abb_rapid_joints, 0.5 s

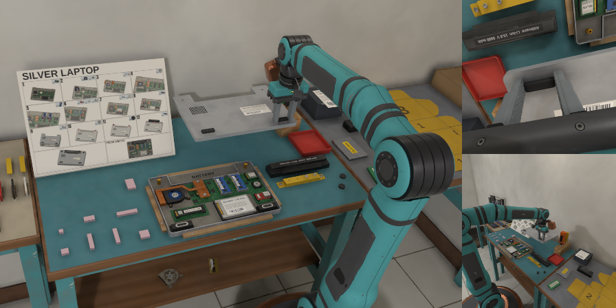R joints 13 -11 110 0 81 -5, 531 -107 168, 0 -1 -100, 13 99 -1, 39. Camera -431 733 994, 65 -45 -62, -50 -86 11
MoveAbsJ [12.7,-11.0,109.8,-0.3,81.0,-4.9], vmax, fine, tool0;
g_MoveTo 39.2;

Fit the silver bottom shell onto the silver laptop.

MoveAbsJ [5.8,-22.0,115.5,0.0,86.4,2.0], vmax, fine, tool0;
g_MoveTo 23.6;
